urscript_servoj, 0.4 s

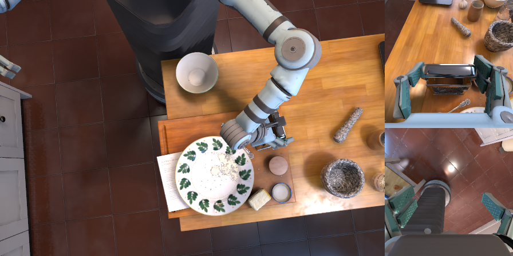R joints 69 0 46 0 -115 0, 553 -212 1126, 0 0 -100, 0 -100 0, 120. L joints -29 106 95 -97 99 154, 185 596 1137, -57 41 -71, 59 81 0, 92. Torso joints 489. Camera 441 465 2083, -9 -7 -99, -61 79 0
servoj([1.2119, -0.0003, 0.7973, -0.0014, -2.0098, -0.0016]) # right
rq_move(0) # right
servoj([-0.5091, 1.8571, 1.6556, -1.7003, 1.7351, 2.6827]) # left
rq_move(60) # left
set_torso([0.489])

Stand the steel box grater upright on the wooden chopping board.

servoj([1.2149, -0.0020, 0.7905, -0.0026, -2.0065, -0.0005]) # right
servoj([-0.5457, 1.8754, 1.6445, -1.6832, 1.6969, 2.6857]) # left
rq_move(87) # left
